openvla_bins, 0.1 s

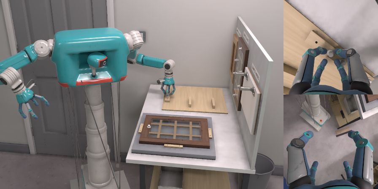R -525 78 1530, 39 75 53, 25 47 -85, 112, tips 0 -63 123, 63 0 123, 0 62 123, -63 0 123. L 191 -10 2243, 0 91 42, -97 -10 21, 30, tips 0 21 123, 22 0 123, 0 -22 123, -22 0 123. Base. Camera 1769, -1 -91 -41

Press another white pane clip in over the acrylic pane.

128 128 128 128 128 128 226 128 128 128 128 128 128 128 128 128 128 128 128 128 129 129 128 128 128 43 128 127 128 127 128 128 128 129 128 129 128 128 128 128 128
